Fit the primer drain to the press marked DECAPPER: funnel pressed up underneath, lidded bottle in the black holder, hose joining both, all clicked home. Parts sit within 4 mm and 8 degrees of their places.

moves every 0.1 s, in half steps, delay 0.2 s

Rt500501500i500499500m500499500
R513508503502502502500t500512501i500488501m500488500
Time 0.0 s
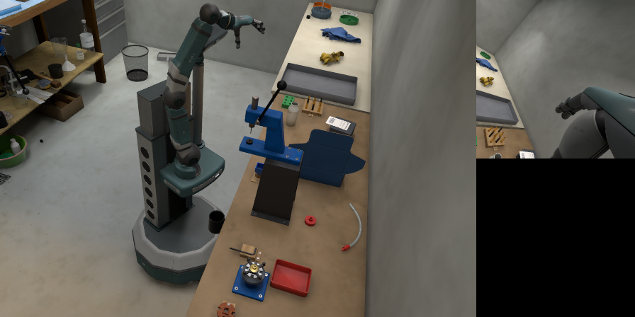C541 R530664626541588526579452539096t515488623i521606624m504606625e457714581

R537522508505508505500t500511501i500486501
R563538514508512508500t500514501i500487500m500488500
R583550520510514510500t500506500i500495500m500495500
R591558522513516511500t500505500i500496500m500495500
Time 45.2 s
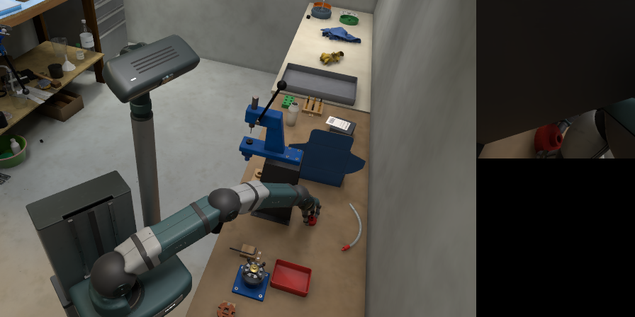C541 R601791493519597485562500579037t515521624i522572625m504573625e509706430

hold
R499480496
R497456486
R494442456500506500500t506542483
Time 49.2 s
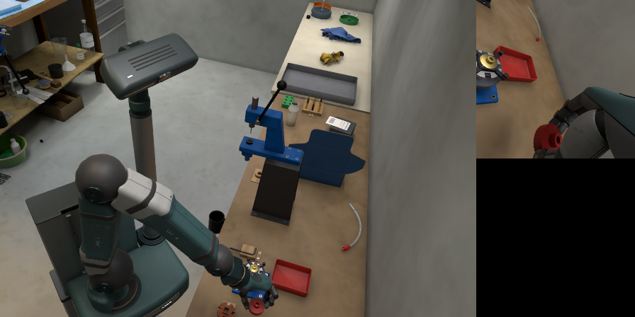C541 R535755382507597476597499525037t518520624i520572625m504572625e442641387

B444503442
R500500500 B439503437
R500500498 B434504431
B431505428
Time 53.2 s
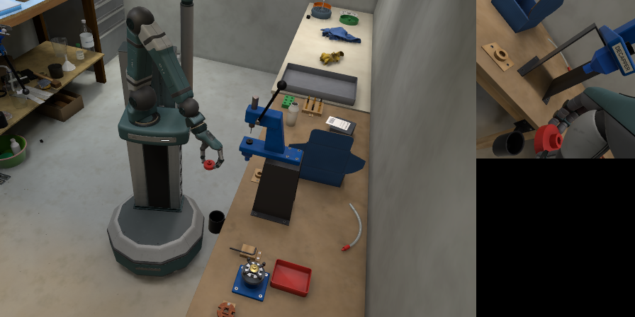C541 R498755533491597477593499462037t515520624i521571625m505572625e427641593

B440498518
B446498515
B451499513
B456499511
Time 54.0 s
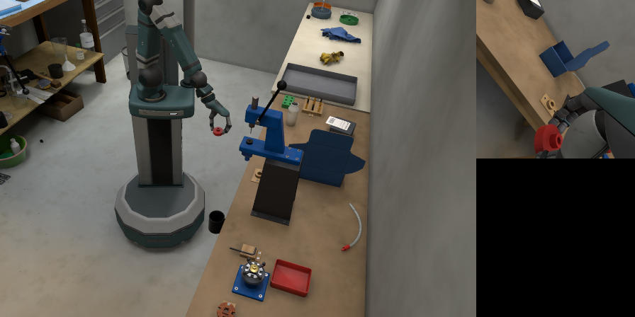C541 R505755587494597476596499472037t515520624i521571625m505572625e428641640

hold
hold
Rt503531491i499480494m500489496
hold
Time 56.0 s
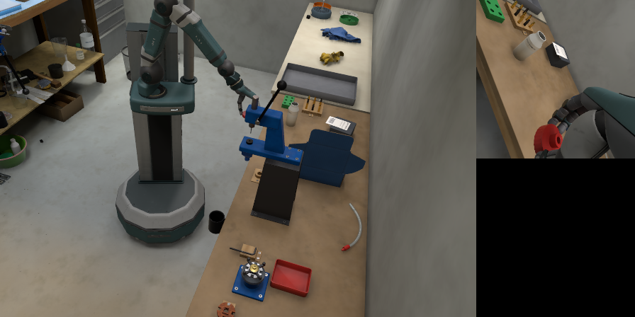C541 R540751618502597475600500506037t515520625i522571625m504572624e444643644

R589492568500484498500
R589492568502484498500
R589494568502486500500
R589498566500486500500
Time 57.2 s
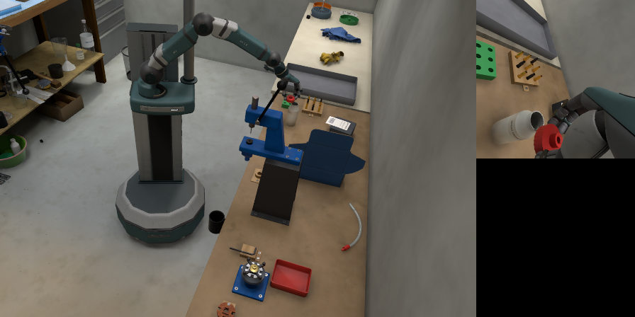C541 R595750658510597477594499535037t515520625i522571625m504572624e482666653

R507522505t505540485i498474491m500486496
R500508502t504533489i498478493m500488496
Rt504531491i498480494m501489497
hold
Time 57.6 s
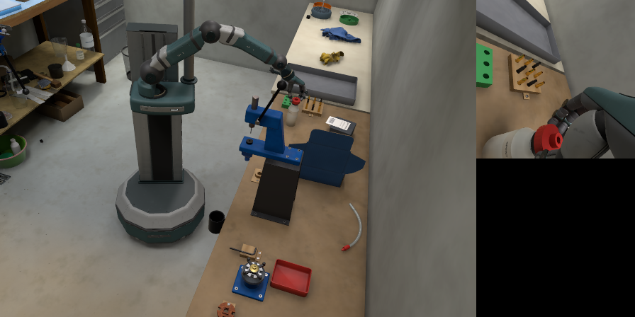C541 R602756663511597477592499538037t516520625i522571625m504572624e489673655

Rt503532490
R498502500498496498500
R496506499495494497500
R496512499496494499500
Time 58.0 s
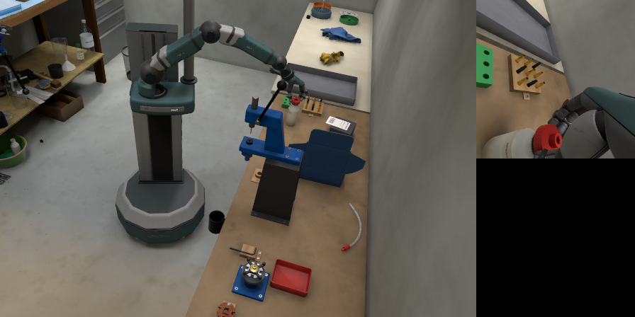C541 R602756663511597477592498538037t517520625i522571625m504572625e489673655

R496514499496496499500
R498516500
R498516500500500500500t501531490
R500512500
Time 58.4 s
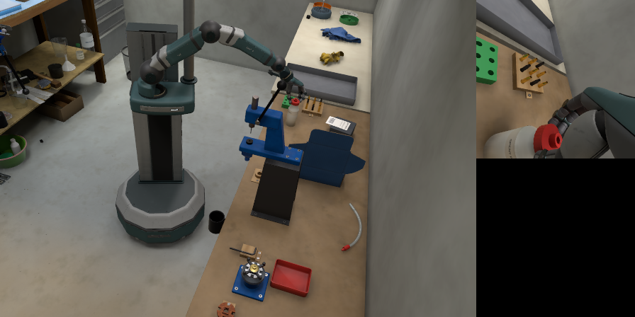C541 R602758663513596475591499542037t517520625i522571625m504572625e489673655

hold
hold
hold
hold
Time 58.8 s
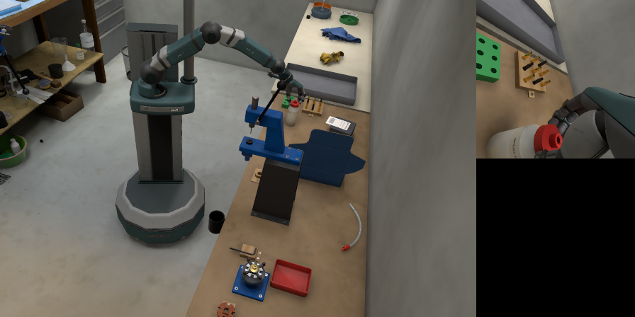C541 R602761663513596475591499542037t516520624i522571625m504572625e489674655

R498512500
R498522500
R500528500
R500536500t503536489i498477493m500487496
R498536500t504540485i499475491
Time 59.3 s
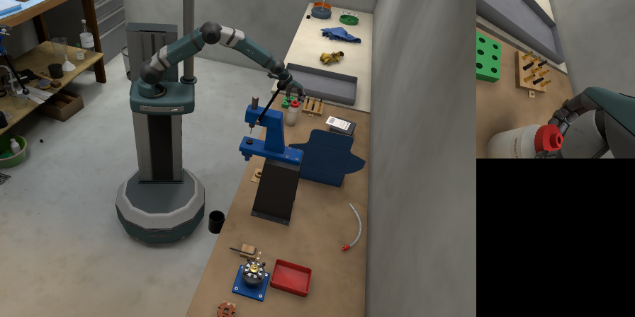C541 R602762663514596475591498542037t515519624i522571625m504572625e490674655

R498532498t505544483i499473490m500486496
Rm501486496
hold
R500526498
R500506498
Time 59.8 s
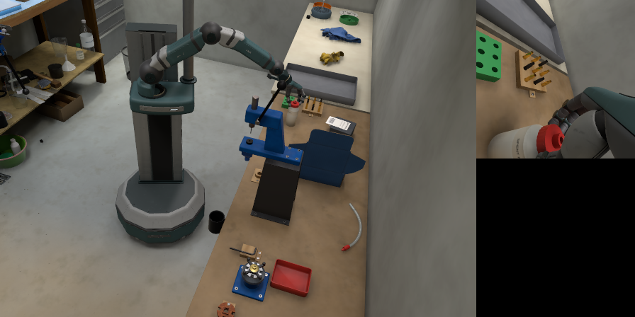C541 R602763663515596475591497542037t514519624i521570625m503572624e490675655

R497484497
R486458485500502502500
R471436470500504500500t505541484i499475491m501487496
R447450449500508500500t504534489i499479494m501489497
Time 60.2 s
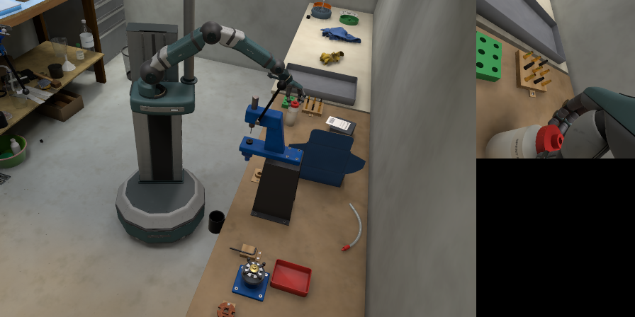C541 R601761662513596474591499541037t514519624i521570625m503572625e489674655

R431478430500512500500
R424492419500514500500t505538487i498477492m501488496
R422492417500516500500t505537487
R422494417500516502500t505538487i498476492m501487496
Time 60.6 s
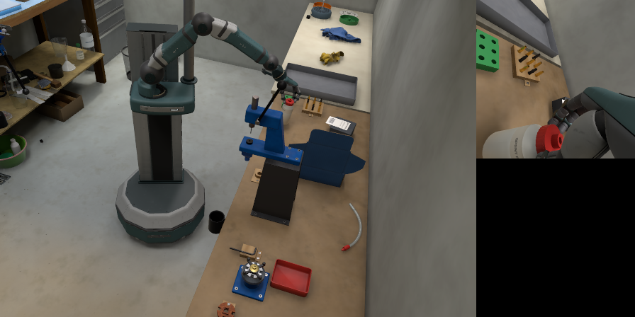C541 R590753651512596474594498535037t514520624i522570625m504573625e480663651

R421496415500518502500t505542484i499473490m501486495
R421498415500518500500t505543483i499472490m501485495
R423498415500518500500
R423500415500520500500
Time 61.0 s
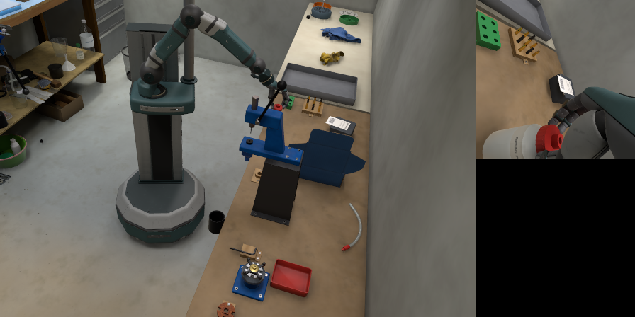C541 R573751634509596473597498524037t515520624i522570625m504572625e469654646

R423502413500520500500
R423504413500520500500
R425506413500522500500
R425508413500522502500
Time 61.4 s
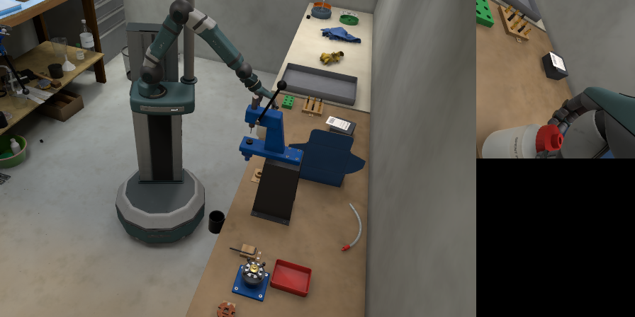C541 R557752617506596473599497510037t515520624i522570625m504572625e458649642

R424510411500524502500
R424510411500524500500
R426514408500524500500
R428514408500526500500
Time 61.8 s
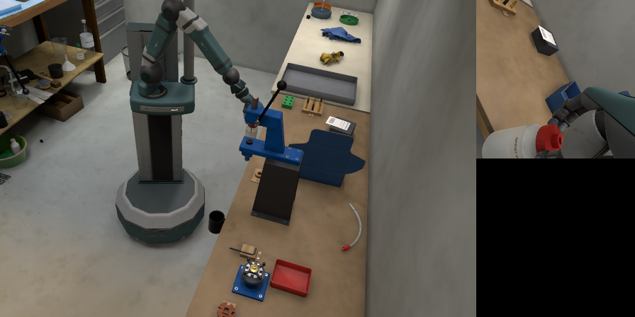C541 R542754600501596473600497494037t515520624i522570625m504572625e450646639

R430516407500526500500
R430520407498526500500
R430522407498526500500
R431524405498526500500
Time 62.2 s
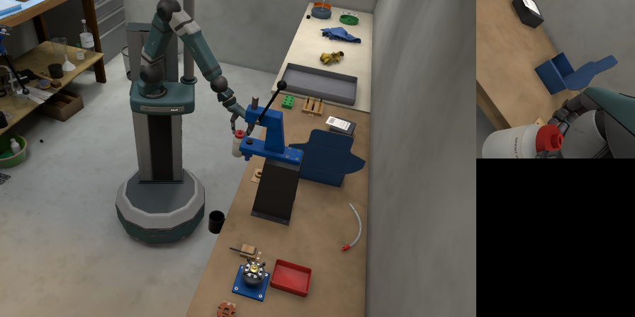C541 R527757582497596473597496475037t515520624i522570625m504572625e446645635

R435522404498526500500
R438524401498524500500
R442524398498524500500
R450524397500522500500
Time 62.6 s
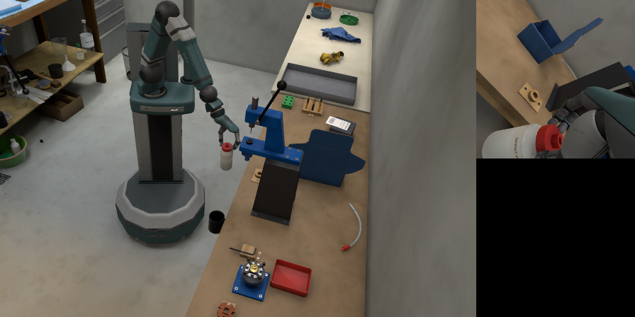C541 R514762564493596474591496458037t515520624i522570625m504572625e446647628

R459520392500520500500
R472516387498518502500
R486512384498514502500
R504508384498510502500
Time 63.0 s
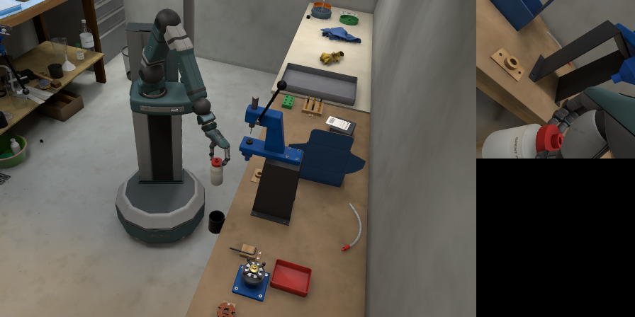C541 R504766543488596476583496444037t515520624i522570625m504572625e447651618

R517504385499506504500
R522506390
R523512402498502502500
R516526437
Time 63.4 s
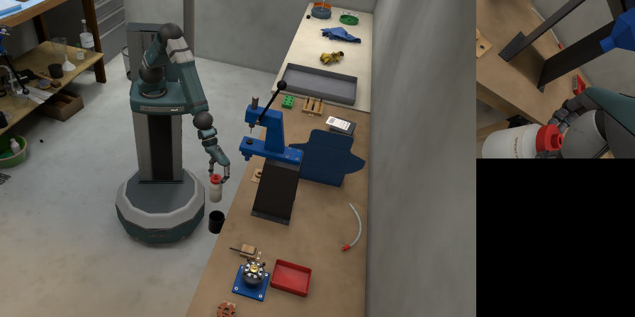C541 R506768519484596477579498439037t515520624i522570625m504572625e451659605

R508534472500500500500
R503526493
Rt504537488i498476492m500487496
Rt503531491i498480494m500489497
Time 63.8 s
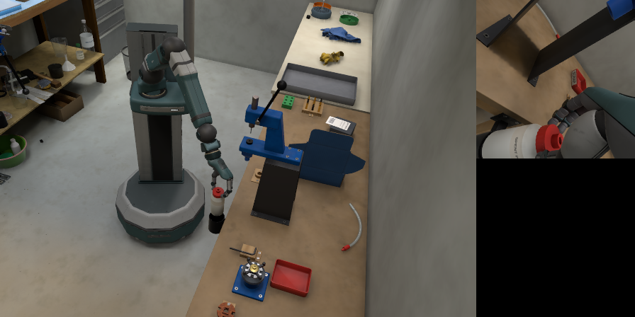C541 R508773508483596477579499438037t515520624i522570625m504572625e455669596

hold
hold
R500504502496496501500
R501508504492494502500
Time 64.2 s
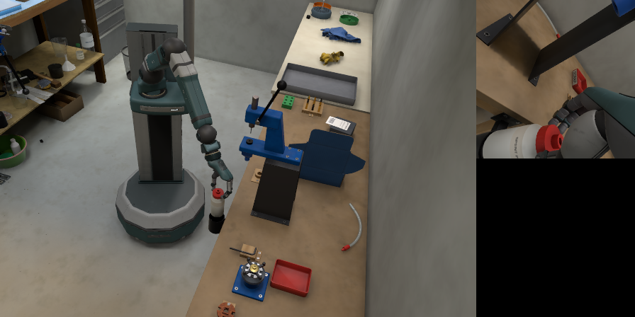C541 R508774508483596477579499438037t515519624i521571625m503572625e455670595

R503510503490492502500
R503512503490492502500
R501528504492494502500
R501544504494496501500
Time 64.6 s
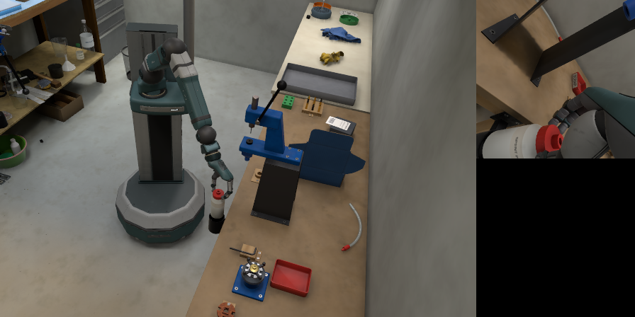C541 R509776508483594471582497442037t515519624i521570625m503572625e456670595

R500558502
R500564502
R500562500500500500500
R500556500
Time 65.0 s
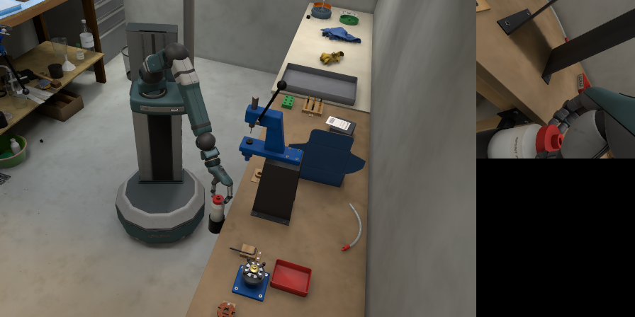C541 R509785509483593468583496445037t515519624i521570625m503572625e457674593

R500542500
R500530500
R500516500
hold
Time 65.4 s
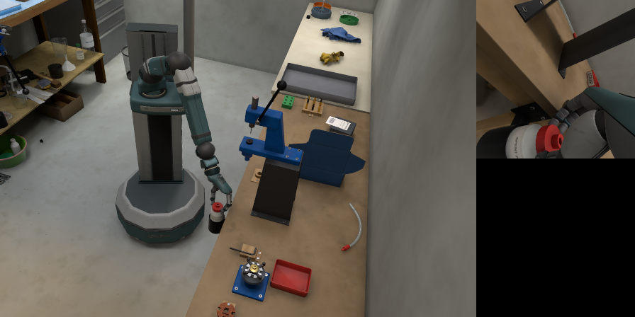C541 R509796509483593468583496445037t515519624i521570625m503572625e460681589

Rt502534489i500479493m501489496
Rt502532491i500480494
Rt501524494i500485496m501492497
Rt501508499i499495499m500497500
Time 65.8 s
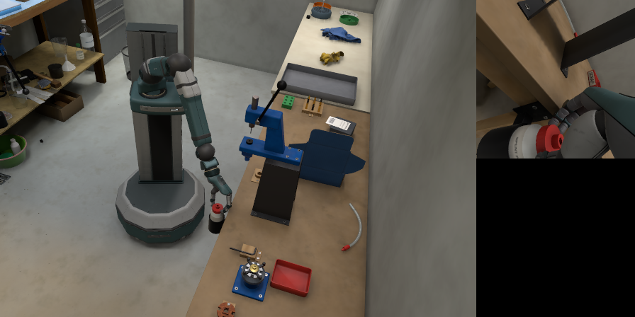C541 R509797509484593467583495445037t514519624i522570625m503572625e460682588

Rt501499500i499501500m500501500
Rt501497500i499504500m500503500
Rt501496500i499505500m500505500
Rt501494500i500508500m500508500
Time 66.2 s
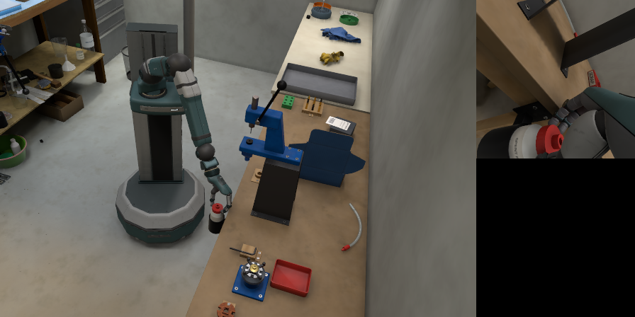C541 R509797509484593467583495445041t514517624i521572625m503574625e460682588

Rt501496500i500506500m500505500
Rt500499500i500503500m501502500
Rt500501500i500502500
Rt500502500
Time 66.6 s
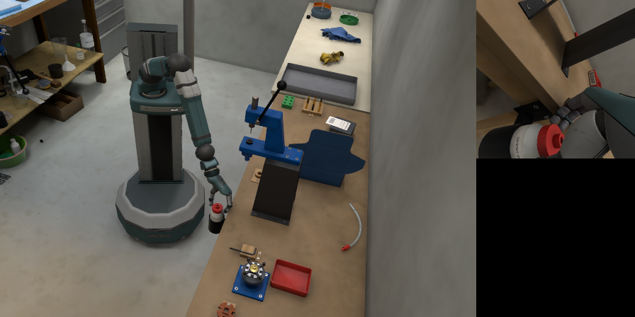C541 R509797509483593468583495445051t515513624i521578625m504579625e460682588

hold
Ri500502500
Ri501503500m500502501
R502496500
R502474500
R500448502
R494422518502502500500
R486408536506504499500i499499500m500499500
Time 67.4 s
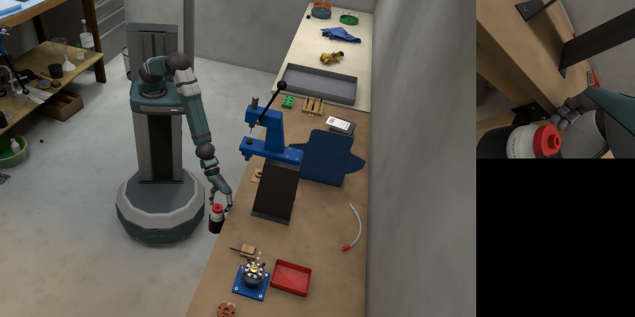C541 R509794509484593468583495445052t515514624i522580625m504581626e460681589

R477406552507504496500
R474412564507506496500
R472416568507506496500i500499500
R472416568509506496500
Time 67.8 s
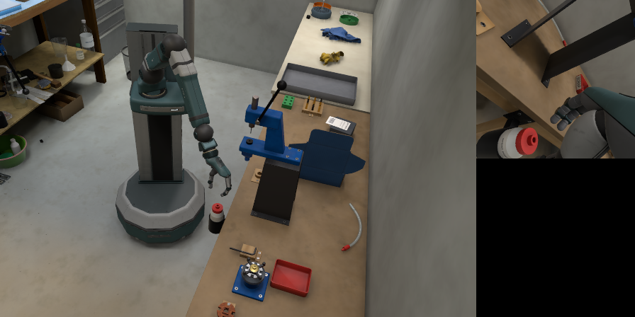C541 R506776517484594471582496443051t515514624i521580625m504580626e455667598

R471416568509508496500
R471416568509508496500
R473416570510506498500
R473416570510506498500
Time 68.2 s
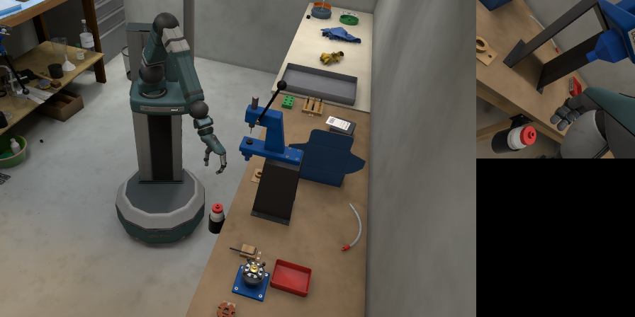C541 R500759532487596477579496438051t515514624i521580625m504580626e446653613

R472416568510506498500
R472416568509506496500
R472418568509506496500
R474422564508506498500
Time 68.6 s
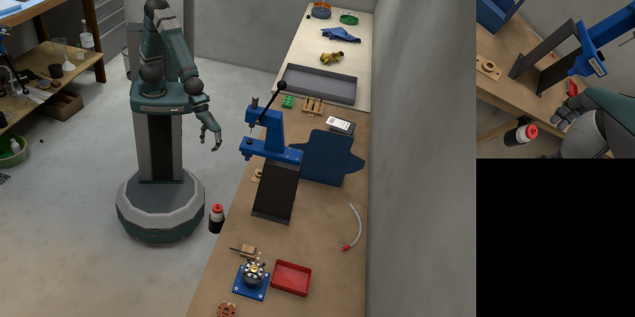C541 R494741546488598483576498435051t515514624i521580625m504580626e435644631

R481438550508504498500
R488456536
R494476518504502499500
hold
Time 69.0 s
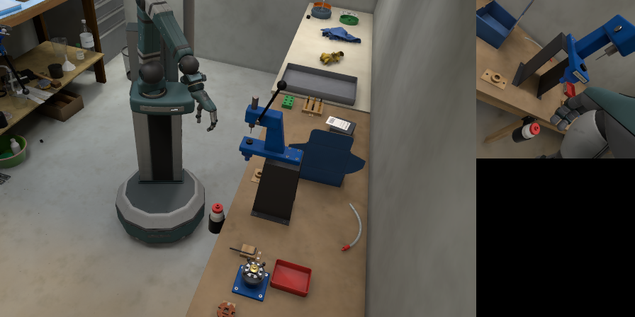C541 R489727558490599488574499432051t515514624i521580625m504580626e424640647

R500498500
hold
hold
B503500508
B508500521
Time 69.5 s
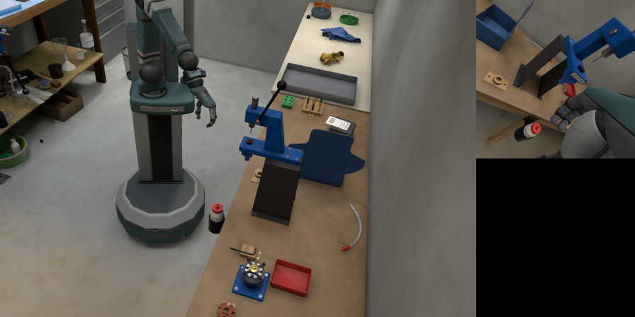C541 R489725560490599489573500432051t515514624i521580625m504580626e422640649

B513500538
R502502500 B518501552
B522501564
B525502571
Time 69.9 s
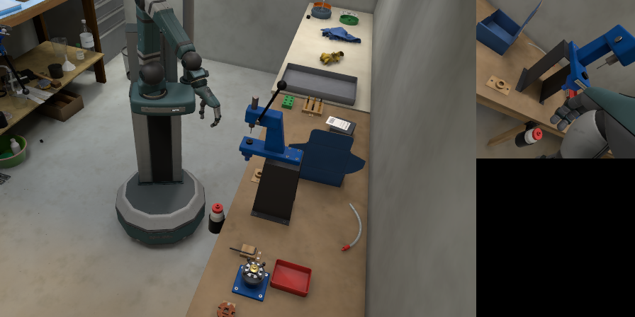C541 R495725561491599489577500436051t515514624i521580625m504580626e423640647

B526502574
B526502574
B525502570
B523502564
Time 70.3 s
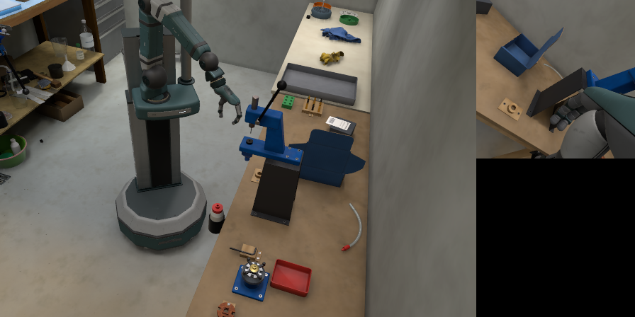C541 R516725568493599487588500452051t515514624i521580625m504580626e429640638

B520501555
B515501541
B509501526
R498498500 B504500512
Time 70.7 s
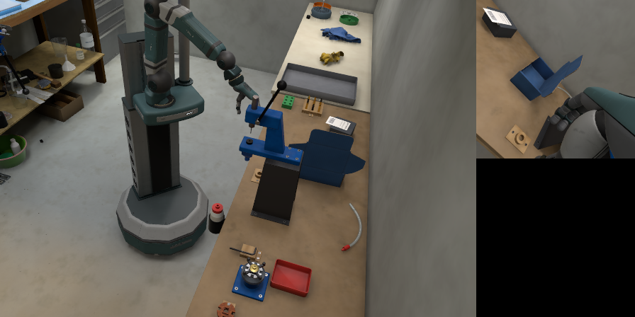C541 R534725578495599486595500470051t515514624i521580625m504580626e436640630

R498498498 B507500504
B517500503
B530500506
B542501509
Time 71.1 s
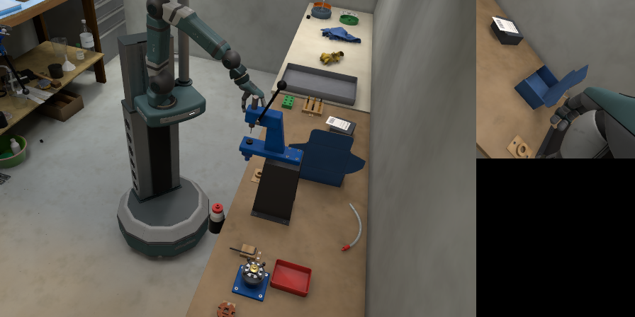C541 R538725581496599485597500474051t515514624i521580625m504580626e438640628

B552501511
B559501512
B564501512
B567501514
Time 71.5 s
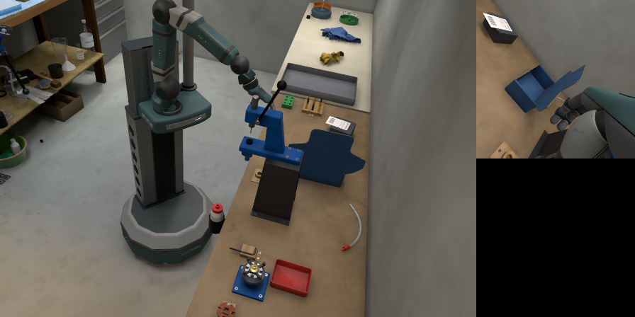C541 R549725571497599485597500477051t515514624i521580625m504580626e447640615

B567501514
B563501514
B557501512
B549501510
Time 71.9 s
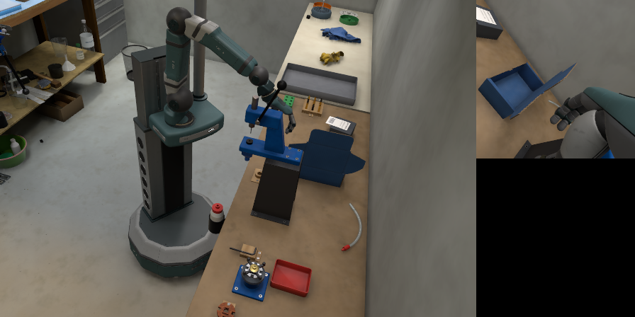C541 R567725552497599485598500481051t515514624i521580625m504580626e464640593

B540500508
B528500505
B515500503
hold
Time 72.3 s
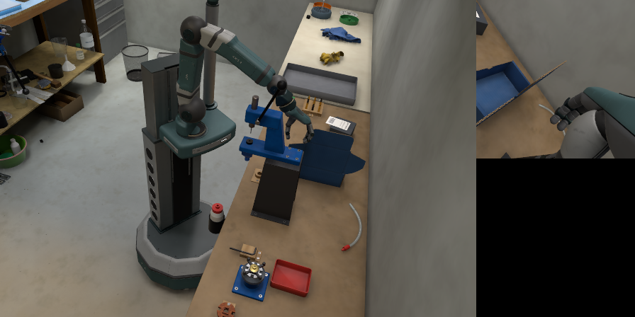C541 R582725539498599485599500484051t515514624i521580625m504580626e477640576

hold
hold
hold
hold
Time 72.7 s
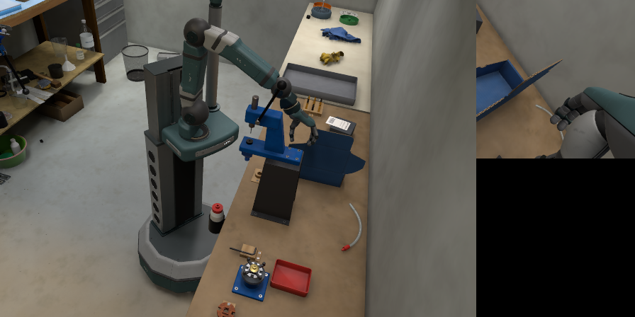C541 R584725537498599485599500484051t515514624i521580625m504580626e479640574

hold
R521504493t500505500i500495500m500494499
R547510483
R572516475t500505500i500495500m500494500
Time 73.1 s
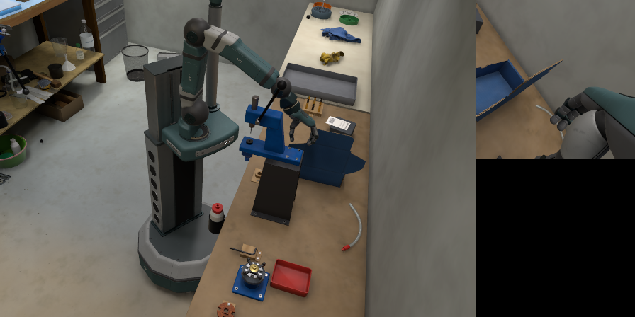C541 R585725537498599485599500485051t515514624i521580625m504580626e479640574

R587518470t500504500i500496500m500497500
R595520466t500509499i500494499m500497500
R597522466t500502500i500499500m500499500
R597524466t500509498i500494499m500496499
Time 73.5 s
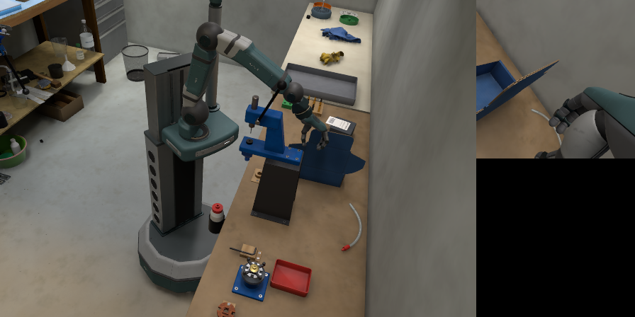C541 R598727533497599486599500485039t515519624i521574625m504573625e493642569

R597528466t500497500i500502500m500501500
R593536466m500501500
R589546467
R582558471
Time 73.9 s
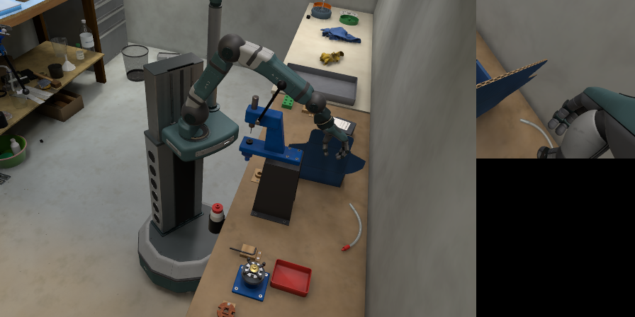C541 R618732525497599486599501485029t515526623i521569625m504570625e513649561

R574570473
R561582478
R547592481
R534598486
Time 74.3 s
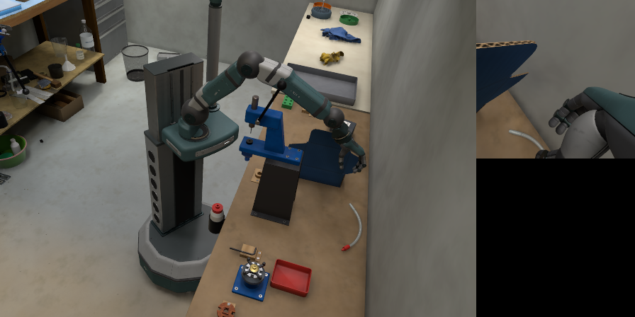C541 R635744519497599486599501485036t515521624i521573625m504572625e530660555

R526600490
R521592491
R517580492
R513560493
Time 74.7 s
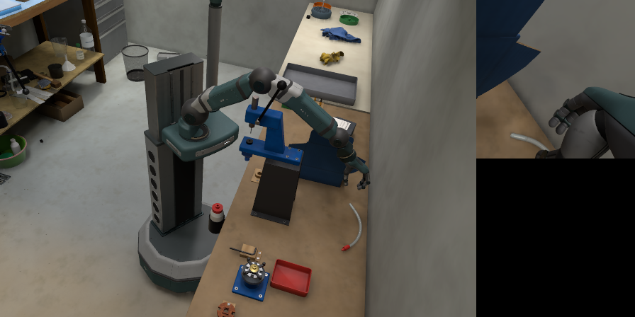C541 R644764516497599486599501485036t515521624i521573625m504572625e541672551

R509546496
R506524499
R502510500
hold
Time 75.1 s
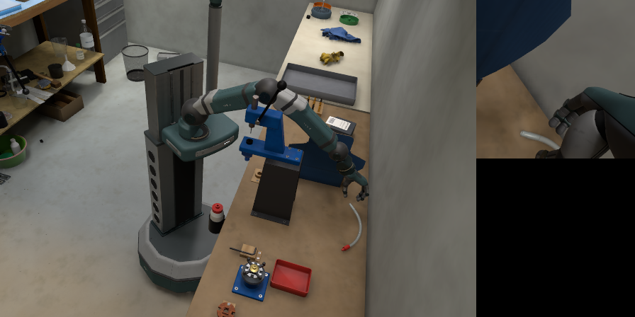C541 R647778515498599485599500485036t515521624i521573625m504572625e547681549

hold
hold
R498498498
R506510499t500503500i500499500m500499500
R522530497t501514498i500492499m500496499
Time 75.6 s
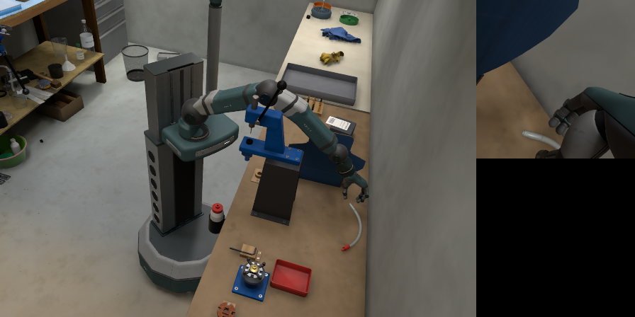C541 R647779515498599485599500485036t515521624i521573625m504572625e547682549

R528546496t500505500i500498500m500499500
R522546497t501515496i500491498m500494498
R512540499t499494501i500502501m500500501
R506534501
